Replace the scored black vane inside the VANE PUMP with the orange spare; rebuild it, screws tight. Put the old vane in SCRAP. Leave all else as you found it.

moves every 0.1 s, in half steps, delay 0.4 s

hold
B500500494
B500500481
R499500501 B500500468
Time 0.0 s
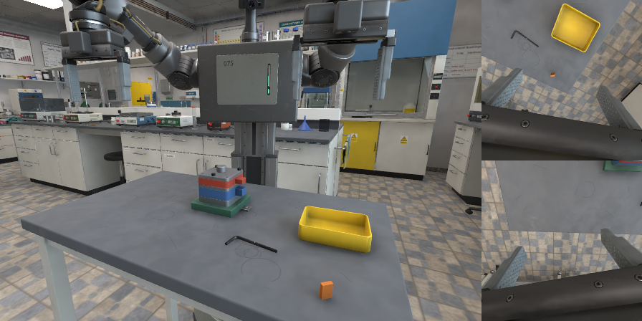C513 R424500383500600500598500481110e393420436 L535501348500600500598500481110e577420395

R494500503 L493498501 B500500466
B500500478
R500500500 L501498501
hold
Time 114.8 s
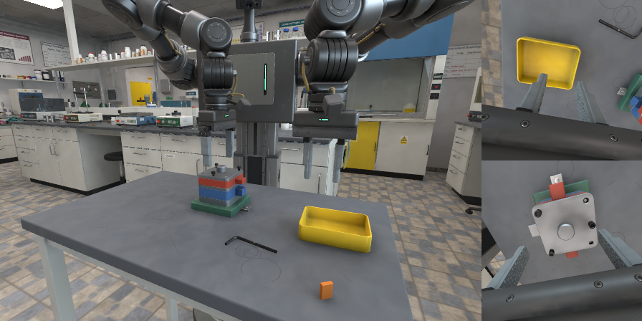C513 R484539405500600501456501410109e430439416 L538538364500600499410500544043e592449380

R499524501
hold
R500500500
R501500501500500500460
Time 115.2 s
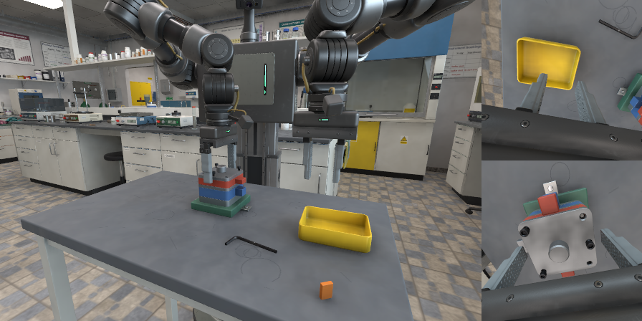C513 R485549402500600500456500410110e433446413 L537538364500600499410500544043e592449380

R501500501500498500460
R500500500500500500460
R500500500500500500460
R499500501500500500460
R499500499500500500490
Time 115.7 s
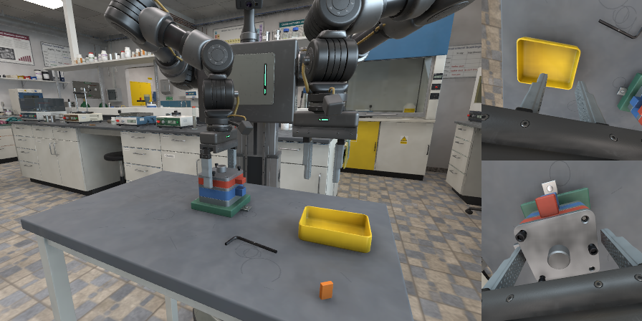C513 R485551402500600500456500410110e433449413 L537538364500600499410500544043e592449380

R499500499500500500490
R499500499500500500490
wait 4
R499492499
R499486499
R499478499
R499472499
R499476499
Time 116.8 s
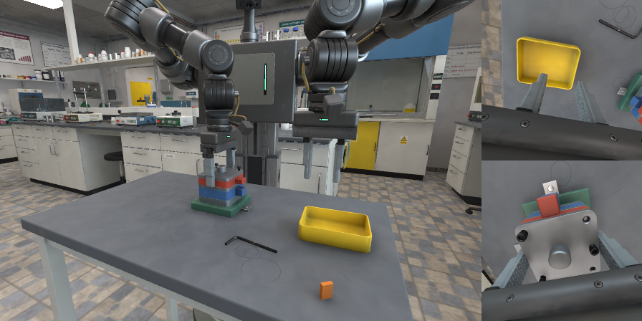C513 R485551403500600500456501410092e433449413 L537538364500600499410500544043e592449380

hold
hold
hold
hold
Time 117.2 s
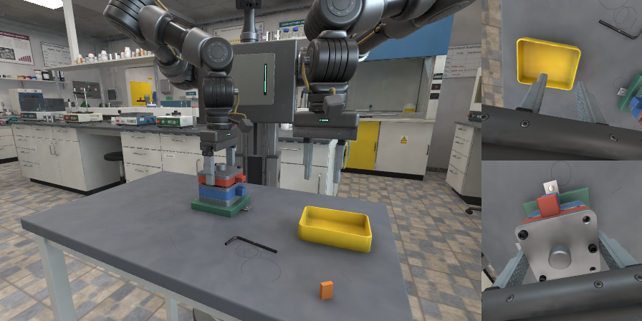C513 R485550403500600501456501410092e433448413 L537539364500600500410500544043e592449380

R500474500e501474507
R499456499
R497438500
R493432501 L499498504500500500540
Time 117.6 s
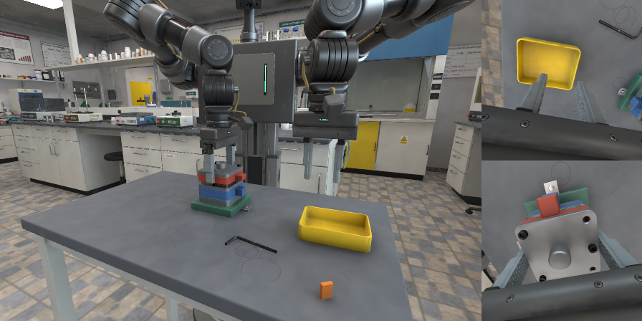C513 R485549403500600501456501410092e433447413 L538538364500600499410500544043e592449380

R476426504 L486500514500500500540
R455436505 L469502525500500500540
R425458506 L443504542500500500540e452492491
R399480509 L421504557500500500536e428476492
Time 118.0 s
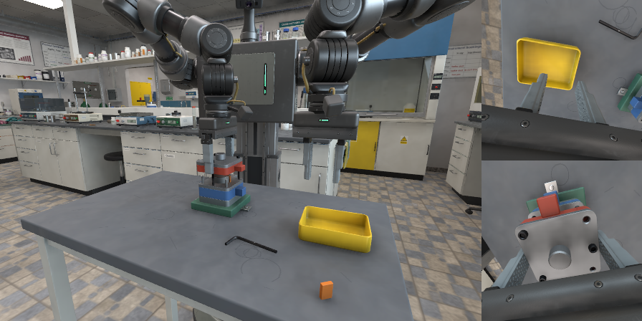C513 R484541402500600501456501410092e432442415 L537539364500600500410500544043e592449380

R387492510 L411504567e412476493
R387496510 L410504568e410488493
R392508510 L413506568
R399520509 L416506565
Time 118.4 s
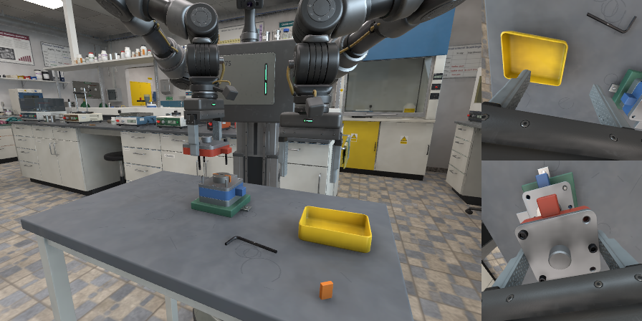C513 R473532403500600501457500410092e423434420 L530539370500600500410500544096e587448379

R408540509e429530527 L416506565
R414554509e440540522 L413506565
R429568508e453550512 L413506565
R448572506e463556505 L417506564
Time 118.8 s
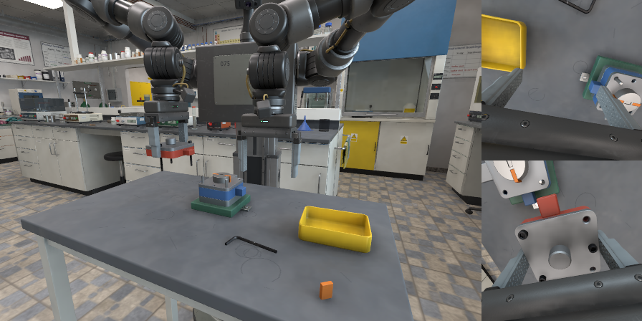C513 R450534405501600500457501410092e403434427 L511540384500600500410500544110e569445378

R472560505e483548497 L436504551
R491542503e496536493 L460502533
R503516500e499520496 L484500518
R506498500e501502499
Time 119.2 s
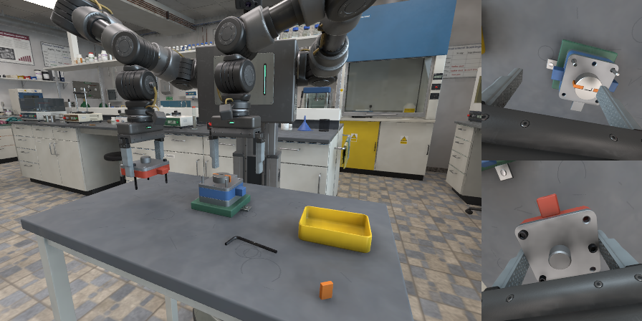C513 R433548406500600501457501410092e389443431 L493542397500600500410500544110e548447379

Re501494501
R500490503 L501500501
hold
R500500500 L500512503
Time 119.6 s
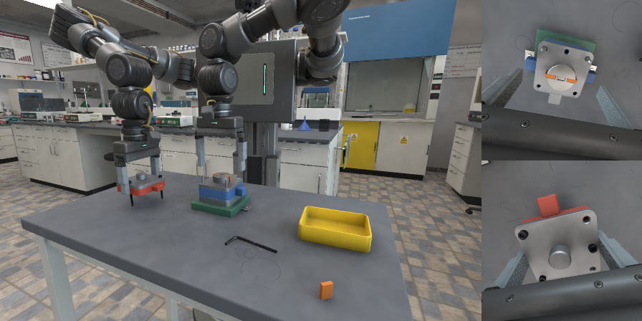C513 R431557406500600500456501410092e386452430 L485543403500600500410500544110e536448382

R503516500e509514492 L501530501
R503532503e503530492 L501546501
R501538501e493548496 L503550500500500500460
R501534501 L501538501500500500460
